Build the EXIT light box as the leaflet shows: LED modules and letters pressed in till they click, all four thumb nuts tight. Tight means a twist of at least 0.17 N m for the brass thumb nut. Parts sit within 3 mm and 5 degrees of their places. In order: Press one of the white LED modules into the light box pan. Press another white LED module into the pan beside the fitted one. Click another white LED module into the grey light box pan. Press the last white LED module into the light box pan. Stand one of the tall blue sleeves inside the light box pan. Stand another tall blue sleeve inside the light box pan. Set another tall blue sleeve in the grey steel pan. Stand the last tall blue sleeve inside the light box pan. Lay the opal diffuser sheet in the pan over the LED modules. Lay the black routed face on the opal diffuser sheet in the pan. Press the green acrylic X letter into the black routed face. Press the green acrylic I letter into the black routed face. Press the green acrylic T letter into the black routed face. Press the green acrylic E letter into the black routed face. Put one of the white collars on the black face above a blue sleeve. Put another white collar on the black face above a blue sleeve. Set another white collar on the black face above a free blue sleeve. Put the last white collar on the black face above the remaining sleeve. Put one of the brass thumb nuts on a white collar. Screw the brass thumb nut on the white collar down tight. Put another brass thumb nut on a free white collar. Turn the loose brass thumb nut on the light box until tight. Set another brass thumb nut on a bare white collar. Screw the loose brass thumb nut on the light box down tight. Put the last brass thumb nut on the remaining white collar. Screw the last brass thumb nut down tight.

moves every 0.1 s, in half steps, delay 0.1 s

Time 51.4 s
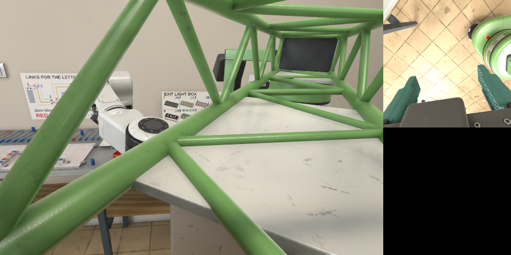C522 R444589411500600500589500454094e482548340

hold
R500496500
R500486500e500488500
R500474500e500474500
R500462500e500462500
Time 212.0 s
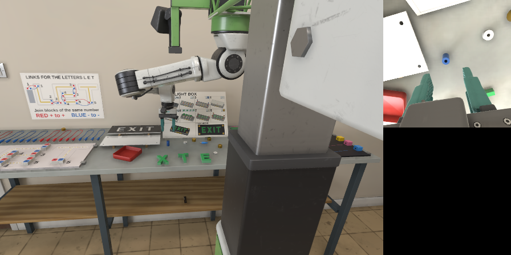C522 R470614521500600500600500504050e444536445

R500534500
R497544500
R497550500
R500550500
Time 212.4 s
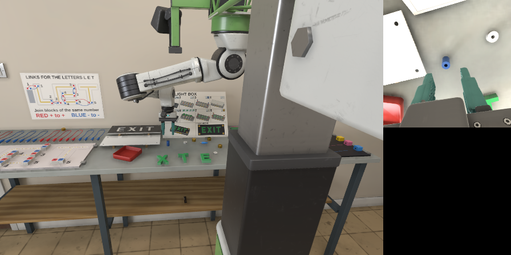C522 R469621522500600500600500504038e445540446

R499542502
R500532500
R500522500
R500514500
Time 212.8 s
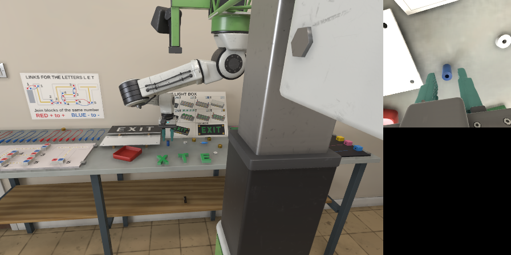C522 R469630522500600500600500504035e447546446

hold
hold
R500498500500500500465
hold
hold
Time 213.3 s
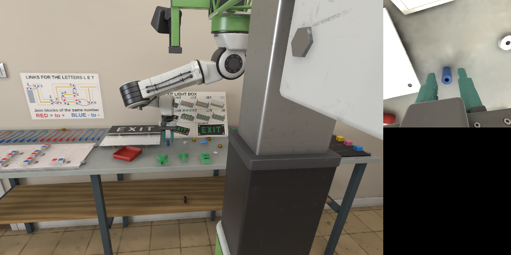C522 R469632522500600500600500504035e447547446

hold
hold
hold
hold
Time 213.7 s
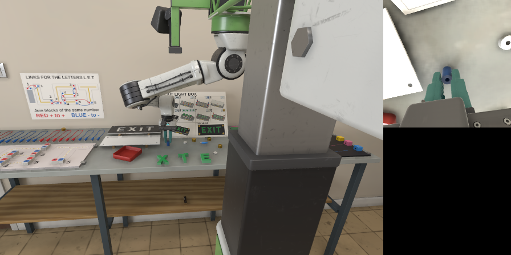C522 R469632522500600500600500504016e447547446

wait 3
R500500500
hold
hold
R500488500
R500474500e493480500
R500452500e490468497
R502434501e488460496
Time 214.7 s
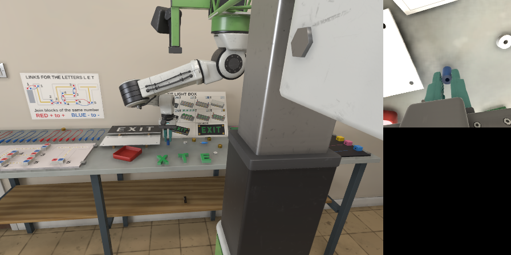C522 R469629522500600500600500504016e446545446

R504422501
R515424503
R536440511
R560460519
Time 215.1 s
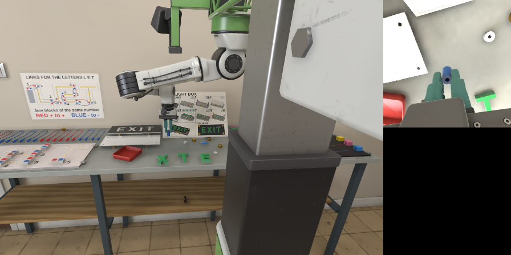C522 R470614522500600500600500504016e444536446

R584480527
R599492530e507512579
R607498533e513516591
R607500533e520520596
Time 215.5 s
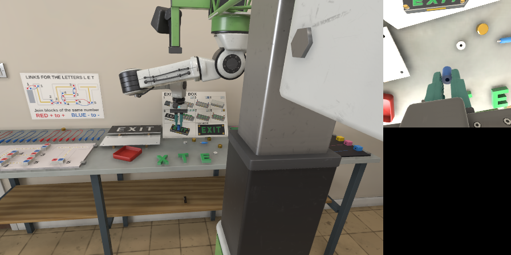C522 R487608527500600500600500504016e444537458

R607500533e527522599
R609500534
R609498534
R607500533
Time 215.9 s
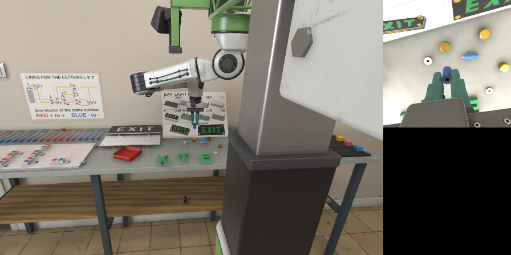C522 R507608534500600500600500504016e450541479

R607500533e557520598
R609500534e566518597
R606498535e571512593
R607500533
